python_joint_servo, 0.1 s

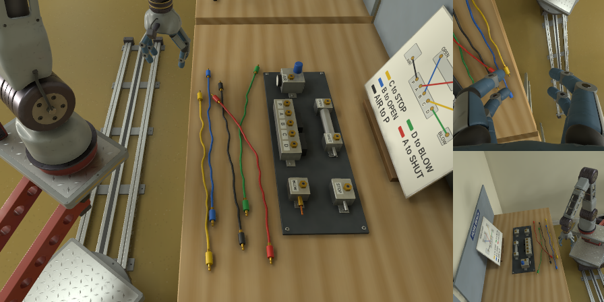R joints 10 6 132 1 43 -124, 625 -60 173, -3 1 -100, -40 92 2, 73, tips 18 -47 147, 18 42 147, -18 42 147, -18 -42 147. Torso joints 432. Base. Camera 18 -694 828, 51 36 -78, 58 -82 0
arm.servo_j([0.173, 0.112, 2.305, 0.012, 0.757, -2.160])
arm.gripper.move(0.073)
arm.move_thumb(0.018, -0.047, 0.147)
arm.move_index(0.018, 0.042, 0.147)
arm.move_middle(-0.018, 0.042, 0.147)
arm.move_ring(-0.018, -0.042, 0.147)
torso.move(0.432)
base.move(0.000, 0.000, 0.000)

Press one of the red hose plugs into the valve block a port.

arm.servo_j([0.267, 0.204, 2.261, -0.004, 0.682, -2.378])
arm.gripper.move(0.060)
arm.move_thumb(0.018, -0.039, 0.147)
arm.move_index(0.018, 0.035, 0.147)
arm.move_middle(-0.018, 0.035, 0.147)
arm.move_ring(-0.018, -0.035, 0.147)
